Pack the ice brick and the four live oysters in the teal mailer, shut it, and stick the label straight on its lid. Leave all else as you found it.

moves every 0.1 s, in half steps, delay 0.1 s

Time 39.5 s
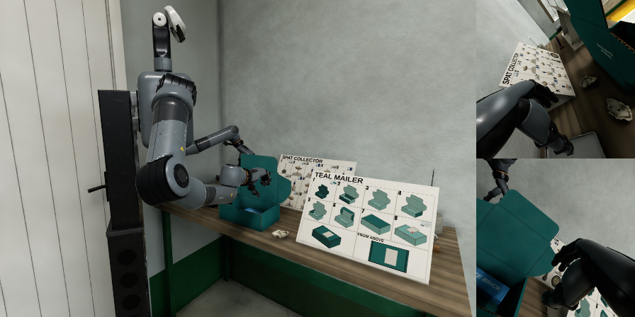C510 R524573494539580545556440558050t517514624i527580625m506580624r487541567e458534377 L512577609501600509411497545075t517498625i528407626m506406625r487460566e417546575

R520458429508502508500e435468479 L471576582499526496500t500503499i500499500m500499500r500499500
R522462429508502508500e443468487 L473572574499528496500t500503499i500498500
R525460424506502510500e455464484 L473564566499528496500m500496500r500500502
R528458412505504513500e467450474 L477546546501520496500
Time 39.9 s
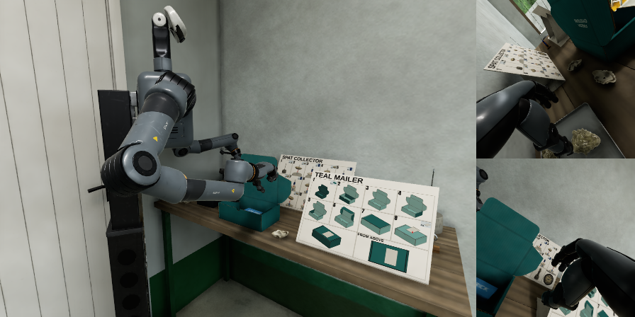C510 R528563478535579551560440553050t517514624i527580625m506580624r487541567e444526372 L507593626505600507422499563078t517500624i528405625m506406625r487459566e422540582

R532450403505504515500e481438467 L489520520
R536448395502504517500e494428464
R538446396500506518500e502420466 L498498498
R543444399499508520500e509418469 L498500498500500500500
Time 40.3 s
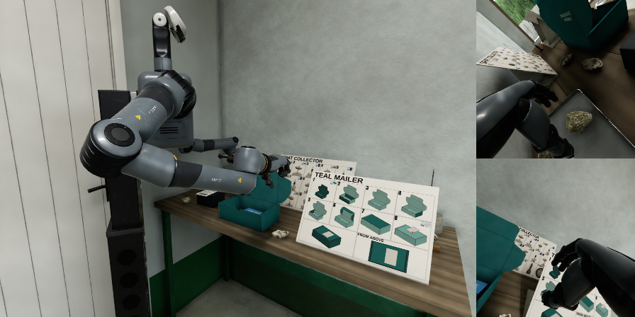C510 R535553457527581552568446550050t517514624i527580625m506580624r487541567e439513366 L504599632508599507428501570082t517502624i528404625m506404625r487460567e426537585

R547442402499508522500e514422474
R537454428498506516500
R520478468
hold
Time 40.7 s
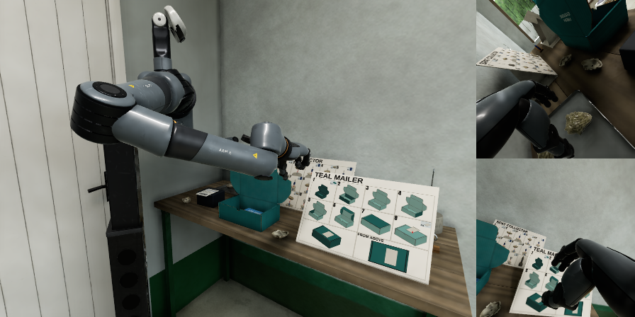C510 R543542436517585550577457547050t517514624i527580625m506580624r487541567e441497360 L504599632508599507428501570082t517502624i528404625m506404625r487460567e426537585

hold
hold
hold
hold
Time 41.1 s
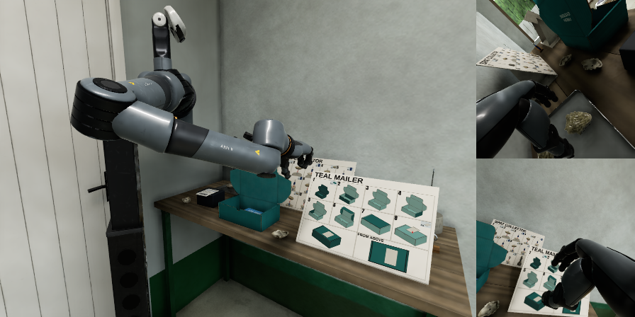C510 R543541435517585550578457546050t517514624i527580625m506580624r487541567e442496360 L504599632508599507428501570082t517502624i528404625m506404625r487460567e426537585

R500502498
hold
hold
hold
L499528496500510500500t500498500i500501500m500501500
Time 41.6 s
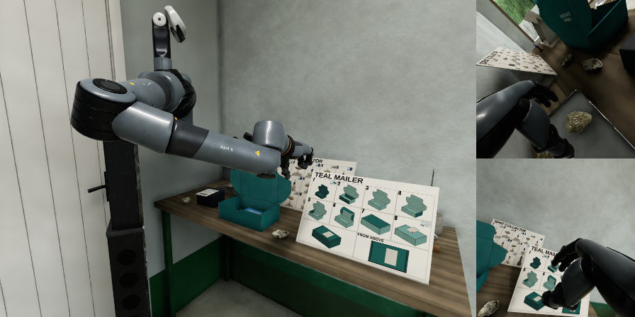C510 R544542435517585550578457546050t517514624i527580625m506580624r487541567e441497360 L504599632508599507428501570082t517502624i528404625m506404625r487460567e426537585

L498558489500520500500t500493501i500504501m500504500r500500498
L501564488500518500500t500499500i500501500m500501500r500500499
L500558490502514500500t500494500i500504500m500504500r500500499
L499548494502510500500t500501499i500500499m500502500r500500501
